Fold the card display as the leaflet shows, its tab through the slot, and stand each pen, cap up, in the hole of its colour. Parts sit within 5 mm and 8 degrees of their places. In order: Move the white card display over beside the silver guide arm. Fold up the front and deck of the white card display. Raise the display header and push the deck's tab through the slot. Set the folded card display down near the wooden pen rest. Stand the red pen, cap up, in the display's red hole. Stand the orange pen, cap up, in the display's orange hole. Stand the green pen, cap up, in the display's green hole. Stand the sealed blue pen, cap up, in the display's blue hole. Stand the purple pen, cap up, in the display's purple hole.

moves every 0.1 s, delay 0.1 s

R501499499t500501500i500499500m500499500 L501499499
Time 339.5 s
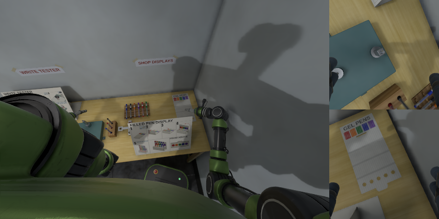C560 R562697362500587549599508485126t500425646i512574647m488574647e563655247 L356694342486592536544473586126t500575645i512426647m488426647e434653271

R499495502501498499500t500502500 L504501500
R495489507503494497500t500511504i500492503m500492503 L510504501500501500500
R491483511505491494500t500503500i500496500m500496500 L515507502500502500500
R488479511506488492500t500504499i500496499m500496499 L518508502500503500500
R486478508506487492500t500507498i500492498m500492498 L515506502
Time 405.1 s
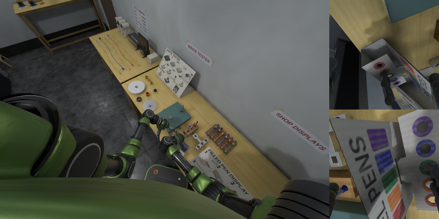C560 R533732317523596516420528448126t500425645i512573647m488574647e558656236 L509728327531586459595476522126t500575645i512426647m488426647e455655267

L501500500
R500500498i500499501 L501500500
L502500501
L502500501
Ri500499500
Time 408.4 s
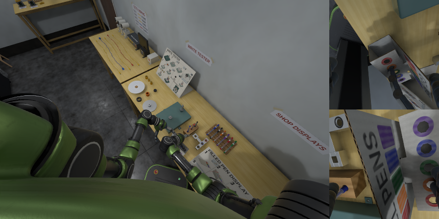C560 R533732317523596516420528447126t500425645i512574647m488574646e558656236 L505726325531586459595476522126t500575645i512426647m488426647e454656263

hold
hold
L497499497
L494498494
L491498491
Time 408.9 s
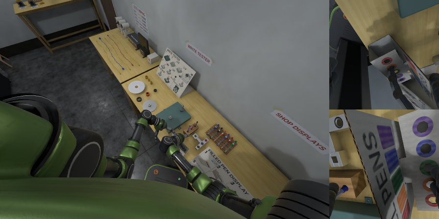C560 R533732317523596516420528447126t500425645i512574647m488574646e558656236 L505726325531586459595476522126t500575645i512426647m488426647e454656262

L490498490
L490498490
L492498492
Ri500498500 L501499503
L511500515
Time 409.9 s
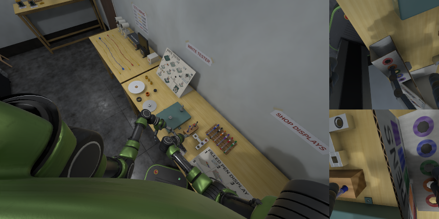C560 R533732317523596516420528447126t500425645i512574646m488574646e558656236 L504725326531586459595476522126t500575645i512426647m488426647e454656264

Ri500498502
R500497498500499500500t500503501i500496501m500497501 L498498504
R499489497499498502500t500506503i500494502m500495502 L493494512
R497483495496496505500t500509503i500493502m500493502 L487490520
R495483492493494509500t500508503i500495502m500494502 L483487526501500500500
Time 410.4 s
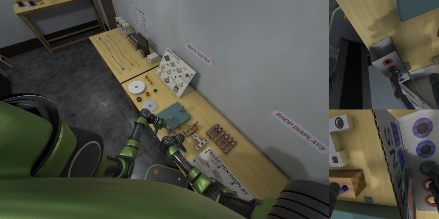C560 R533731317523596516420528447126t500427646i512570648m488572647e559656236 L503725327531586459595476522126t500575645i512426647m488426647e454656265

R494487490490491512500t500498498i500500499m500501499 L487479528504500499500
R493490489489490513500t500498497i500500498m500500498 L498468529510500498500
R493491490489490513500t500505497i500494498m500493498 L507462524514501497500
R494492490491491512500t500509499i500492499m500491499 L512463518514501497500
R495494493493494509500t500511499i500490499m500490499 L511473511510501498500
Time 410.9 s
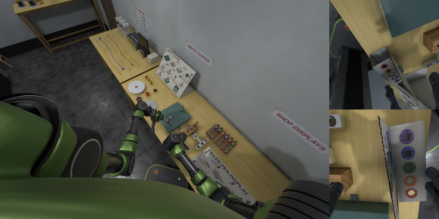C560 R530725313504600503425505434111t500435646i512563647m488563647e563655229 L500713340533589469594471518126t500575645i512426647m488426647e455655269

Rt500511500i500490500m500490500 L507485505506500499500
R499498498t500511500i500489500m500489500
R500499499500499501500t500503500i500498500m500498500
Rt500506500i500495500m500496500
Rt500506500i500494500m500494500
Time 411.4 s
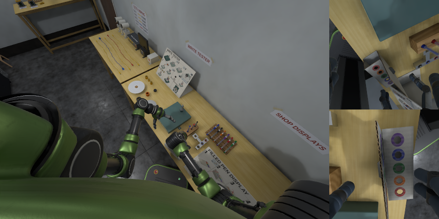C560 R529724311498600498428497431086t500448646i512551647m488551647e564655228 L503708343534591475594469516126t500575645i512426647m488426647e455655268

Rt500512500i500489500m500489500
Rt500512500i500489500m500489500
Rt500512500i500488500m500489500
Rt500512500i500488500m500488500
Rt500505500i500490500m500489500 L500499499
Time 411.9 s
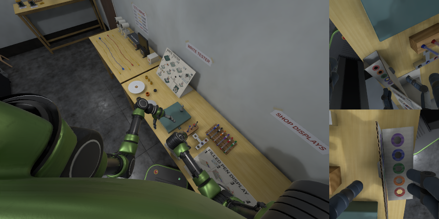C560 R529724311498600498428497431056t500464646i512536647m488538647e564655228 L503708343535591475594469516126t500575645i512426647m488426647e454655268

Rt500505500i500495500m500495500
Rt500502500
Rt500506499i500497499m500497499
Rt500501500i500499500m500499500
Rt500504499i500496499m500496499
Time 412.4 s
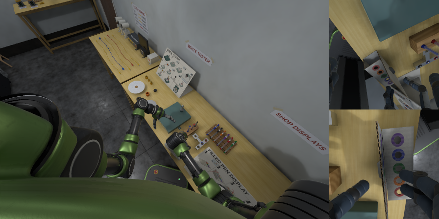C560 R529724311498600498428497431040t500472645i512529647m488529647e564655228 L503708342535591475594469516126t500575645i512426647m488426647e455655268

Rt500499500i500499500m500499500
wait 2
Rt500504500i500495500m500495500
hold
Rt500504500m500495500
Rt500504500i500495500m500495500
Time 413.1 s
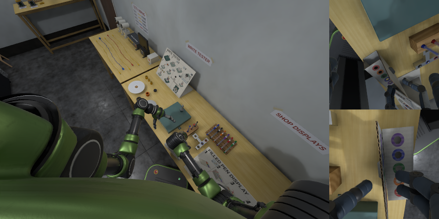C560 R529724311498600498428497431031t500475645i512523646m488524646e564655228 L503708342535591475594469516126t500575645i512426647m488426647e455655268

Rt500504500i500496500m500495500
Rt500504500i500496500m500495500
Rt500504500i500495500m500495500
Rt500504500m500495500
Rt500504500i500496500m500495500
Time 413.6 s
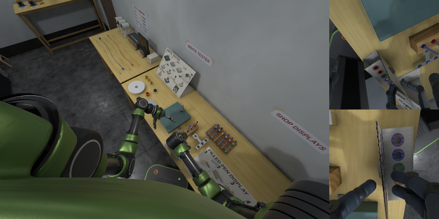C560 R529724311498600498428497431020t500481645i512517646m488517646e564655228 L503708342535591475594469516126t500575645i512426647m488426647e455655268

Rt500504500i500495500m500495500
Rt500504500m500495500
Rt500504500i500495500m500495500
Rt500504500i500495500m500495500
Rt500504500i500495500m500495500
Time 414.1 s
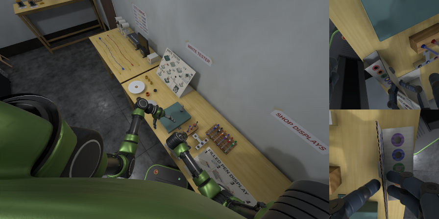C560 R529724311498600498428497431007t500487645i512511647m488510647e564655228 L503708342535591475594469516126t500575645i512426647m488426647e455655268

Rt500504500i500495500m500495500
Rt500504500i500495500m500496500
R500493499t500501500i500499500m500499500
R501482499t500503498i500498498m500497498
R506467503500501501500t500506497i500496497m500495497
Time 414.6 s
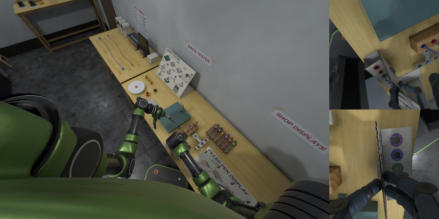C560 R529722311498600498428497431000t500490645i512507647m488506647e564655228 L503708342535591475594469516126t500575645i512426647m488426647e455655268

R515454508501501502500t500508496i500494497m500493497
R526447513501502502500t500507497m500494497
R534445517502502502500
R540447520501502502500
R543449522502502502500
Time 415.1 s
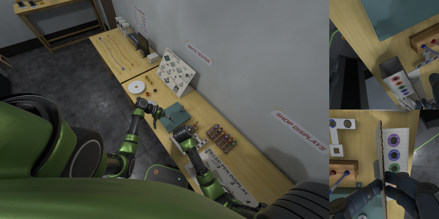C560 R539701317494600500427495432000t500491644i512506646m488505646e563655227 L503708343535591475594469516126t500575645i512426647m488426647e454655268

R546452523
R549455523502502501500
R553461523
R557468523501502500500
R561478521501502499500
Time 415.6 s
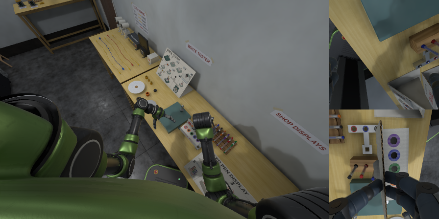C560 R560683328492600501425495434000t500491644i512506646m488505646e560656234 L503708342535591475594469516126t500575645i512426647m488426647e455655268

R564489519500503498500
R565502515499503497500
R565513511499503497500
R563524507498503497500
R560533505498503497500
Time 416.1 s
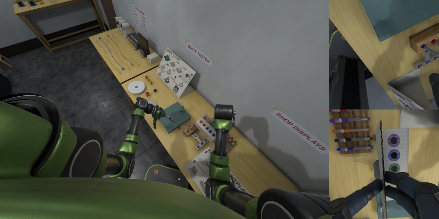C560 R587684334494600500422496437000t500491644i512506646m488505646e562655242 L503708342535591475594469516126t500575645i512426647m488426647e454655268

R553537505498503497500
R545537504499502497500
R533529503499502498500
R518518501
hold
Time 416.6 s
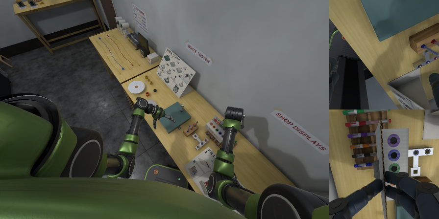C560 R605698336496600498420496440000t500491644i512506646m488505646e564655246 L503708342535591475594469516126t500575645i512426647m488426647e454655268

hold
R500499499501500499500
hold
hold
hold
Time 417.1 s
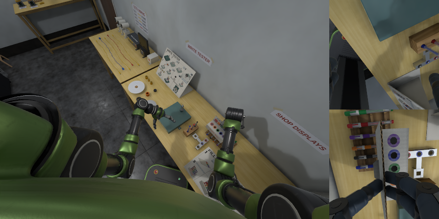C560 R606698337497600498420497440000t500491644i512506646m488505646e565655246 L503708342535591475594469516126t500575645i512426647m488426647e454655268

B503503497
B510509492
B517517487
B524523482
B530529477
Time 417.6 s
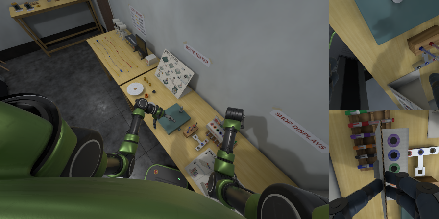C560 R605698338497600499420497440000t500491644i512506646m488505646e563655248 L502708344534591476594469516126t500575645i512426647m488426647e453655270

B536534473
B541539469
B545542466
B548544464
B550545462
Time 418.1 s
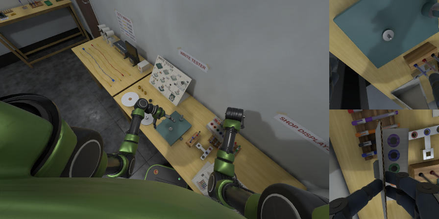C560 R606698337497600498420497440000t500491644i512506646m488505646e565655247 L503708343535591476594469516126t500575645i512426647m488426647e454655269

B551546461
B551547461
B549546463
B547544464
B544541466
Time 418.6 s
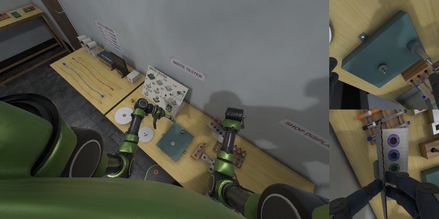C560 R606698336498600498420497440000t500491644i512506646m488505646e566655243 L503708342535591475594469516126t500575645i512426647m488426647e456655264

B540538469
L501499498500500500500 B535533473
B530528478
B523522482
B516516487
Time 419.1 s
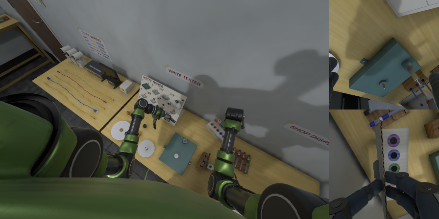C560 R606698336498600498420497440000t500491644i512506646m488505646e565655244 L503708341535590475594468516126t500575645i512426647m488426647e455655266

R501499497500500500500 B509509493
hold
hold
hold
hold
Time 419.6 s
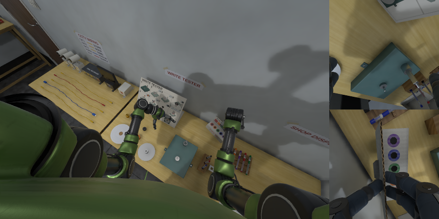C560 R605698336498600498420497440000t500491644i512506646m488505646e564655246 L502708342535590475594469516126t500575645i512426647m488426647e454655268

hold
hold
hold
R499499498
hold
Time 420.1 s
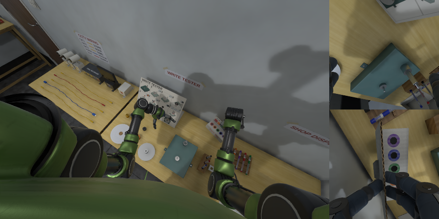C560 R606698336498600498420497440000t500491644i512506646m488505646e565655246 L503708342535590475594469516126t500575645i512426647m488426647e454655267

hold
hold
hold
hold
R499501499 L499501499
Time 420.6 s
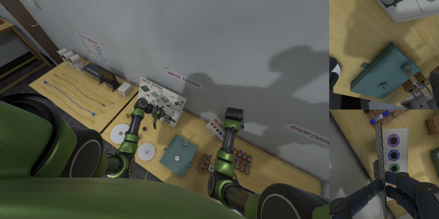C560 R605698337498600498420497440000t500491644i512506646m488505646e564655246 L502708342535590475594469516126t500575645i512426647m488426647e454655268

R500507499e500507501 L500507499e500507501
R500515498e500516501 L500516498e500516501
R500523499e500524501 L500523499e500524501
R500526499e500527501 L500526499e500527501
R499523500e500525501 L499522499e500525501
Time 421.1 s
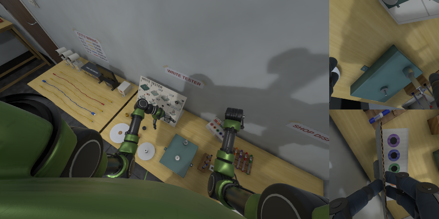C560 R605699337498600498420497440000t500491644i512506646m488505646e564655246 L503708342535590475594469516126t500575645i512426647m488426647e454655268

R499514499e500517501 L499514499e500517501
hold
L500501499
hold
R500500499 L500500499
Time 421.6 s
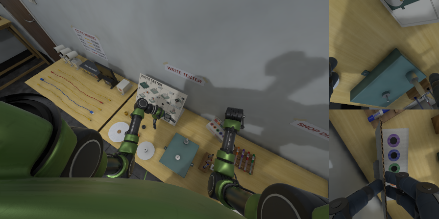C560 R605698336498600498420497440000t500491644i512506646m488505646e564655246 L502708342535590475594469516126t500575645i512426647m488426647e454655268

hold
hold
R493503506500498500500
R485507512500496500500
R474513521500494500500
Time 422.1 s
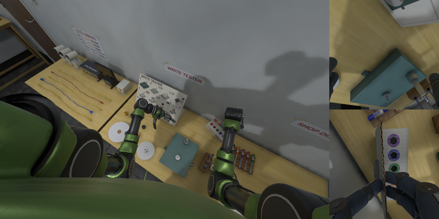C560 R603699338498600498421497439000t500491644i512506646m488505646e564655247 L502708342535590475594469516126t500575645i512426647m488426647e454655268

R468518527501492500500
R471523523501493500500
R480526515501494500500
R490526507
R496523502
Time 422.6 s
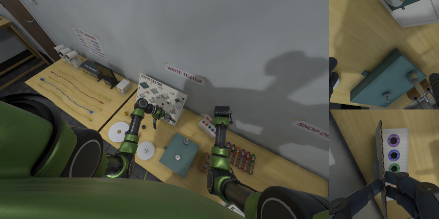C560 R594709346498600498427497432000t500491644i512506646m488505646e564654251 L503708342535590475594469516126t500575645i512426647m488426647e454655268

R499517500
R500511499t500505498i500496498m500496498
Rt500502499i500499499m500499499
Rt500499500i500501500m500501500
Rt500498500i500502500m500502500
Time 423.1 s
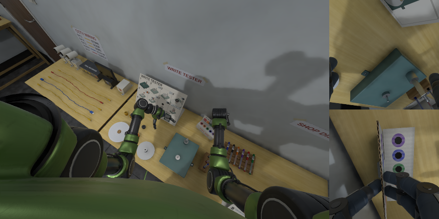C560 R593714347498600498427497431000t500490645i512507646m488507646e564654251 L503708342535590475594469516126t500575645i512426647m488426647e454655268

Rt500497500i500503500m500503500
Rt500496500i500505500m500504500
Rt500490500i500511500m500512500
Rt500492501i500510501
hold
Rm500504501
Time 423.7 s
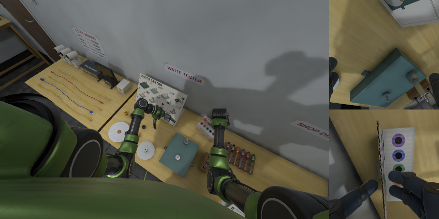C560 R593714347498600498427497431020t500481645i512518646m488517646e564654251 L502708342535590475594469516126t500575645i512426647m488426647e454655268

Rt500499500
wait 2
R500489499
R500479499
R501470499501501500500
R502467496502502500500
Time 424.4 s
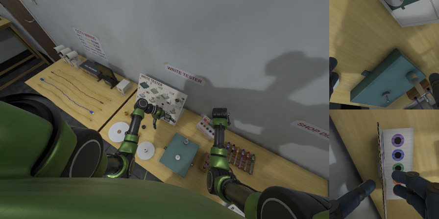C560 R593710347498600499427497431023t500479645i512519647m488520647e564654251 L502708342535590475594469516126t500575645i512426647m488426647e454655268

R508472487507506499500
R514479477512509498500
R521488466516512498500
R525493460517513498500
R528499458517514498500
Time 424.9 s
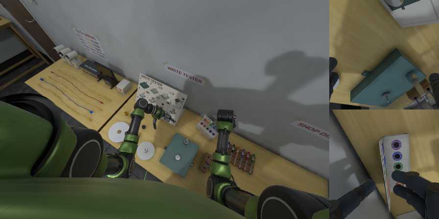C560 R598701341500599510421506438023t500479645i512519647m488520647e562655241 L502708342535590475594469516126t500575645i512426647m488426647e454655268

R530503459518514498500
R530509462518513498500
R531514466518513497500t500501500m500499500
R532519472518513497500
R532523477517513498500
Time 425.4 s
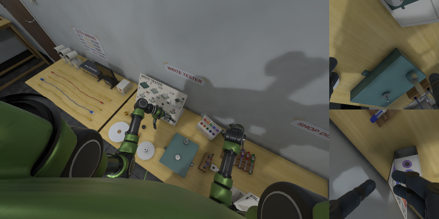C560 R612703325508592537411523461023t500480645i512519647m488520647e552654219 L503708343535590475594469516126t500575645i512426647m488426647e454655268

R529523481515511499500
R523520485513512501500
R514513490511524510500
R507506495510538521500
R503501499510549529500
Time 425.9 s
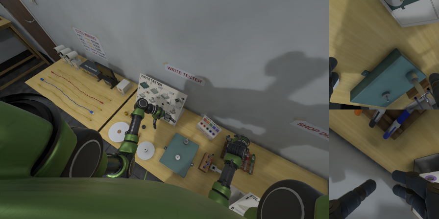C560 R622712319514584552403523489022t500480645i512519647m488519647e549654218 L503708343535590475594469516126t500575645i512426647m488426647e454655268

R501499500510554533500
R500498500510556534500
R500499499510556535500
R499499499510555535500
R499499499510555536500
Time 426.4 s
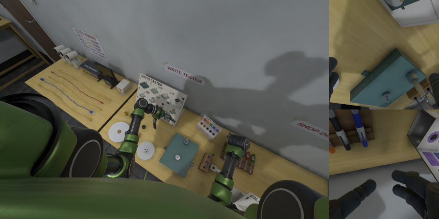C560 R623712319516583554419479555022t500480645i512519647m488519647e555655225 L503708342535590475594469516126t500575645i512426647m488426647e454655268

R499499499509555536500
R500499500509555536500
R500499500510555536500
R500499499510554536500
R500499498510554535500
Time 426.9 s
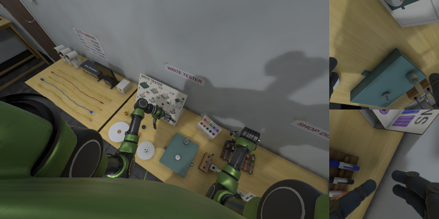C560 R623712319516583553502446584022t500480645i512519647m488519647e561656235 L502708342535590475594469516126t500575645i512426647m488426647e454655268

R500499498510554535500
R500499499510555535500
R500499499510555536500
R499499499510555536500
R500500498510552534500
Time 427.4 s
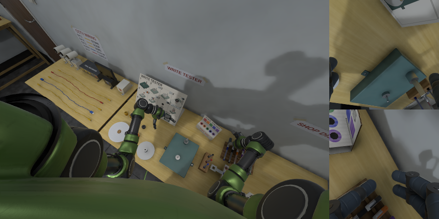C560 R623712319516584553587463532022t500480645i512519647m488519647e564655238 L502708342535590475594469516126t500575645i512426647m488426647e454655268

R504503495504540525500
R511506492497526515500
R518510488489516508500
R522513485485513506500i500499500
R525514482483513505500
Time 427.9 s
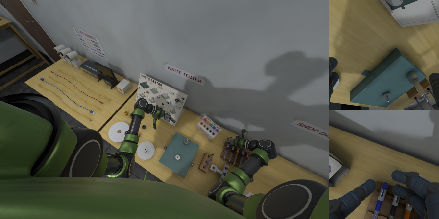C560 R627714316515589543598490486022t500480645i512519647m488519647e567655239 L503708342535590475594469516126t500575645i512426647m488426647e454655268

R526514481482513505500t500501500m500499500
R526514481482513505500
R525514481482513506500
R525514481482513506500i500499500
R524513480481513506500m500499500
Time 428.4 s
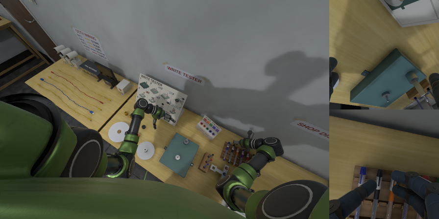C560 R638721308513598516595492470020t500481645i512518647m488518647e577653246 L502708342535590475594469516126t500575645i512426647m488426647e454655268

R524513479481513506500
R523512478481513506500
R522512476481512506500t500504499i500497499m500497499
R519510475482511506500t500500501i500499500m500499500
R513507482488508504500t500501500
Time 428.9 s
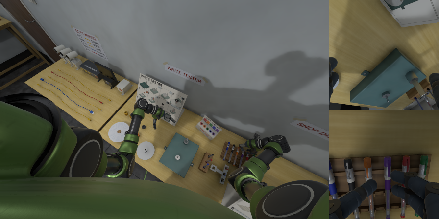C560 R648727298504599487589490455017t500483645i512517646m488516646e591648253 L502708342535591475594469516126t500575645i512426647m488426647e454655268

R506502490t500499500
R501500496
R499499499499500500500
hold
hold
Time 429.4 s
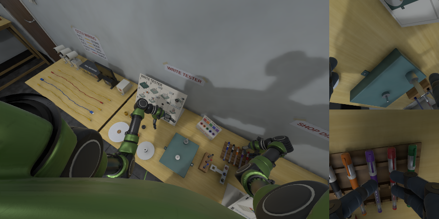C560 R650728294501598478586489451018t500482645i512517647m488517647e594647255 L502708342535591475594469516126t500575645i512426647m488426647e454655268

R499499499
R501500496498501501500
R504503489495503503500
R506504487493504503500
hold
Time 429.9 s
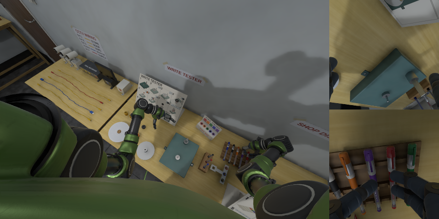C560 R651729293499597476586489450018t500482645i512517647m488517647e596646255 L502708342535591475594469516126t500575645i512426647m488426647e454655268

R502500495
hold
hold
hold
hold
hold
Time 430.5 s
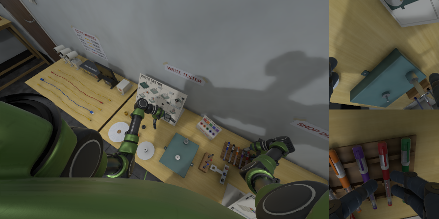C560 R652729290497596472585488449018t500482645i512517647m488517647e598644256 L502708342535591475594469516126t500575645i512426647m488426647e454655268

R498499500
hold
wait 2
R500507497500499500500
R502515494500498500500
R502521493
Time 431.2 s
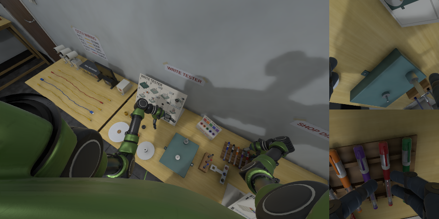C560 R652730291497596472585488449018t500482645i512517647m488517647e598644256 L502708342535591475594469516126t500575645i512426647m488426647e454655268

R501521492500498500500
R500515494
hold
hold
R498500499t500503501i500496500m500496500
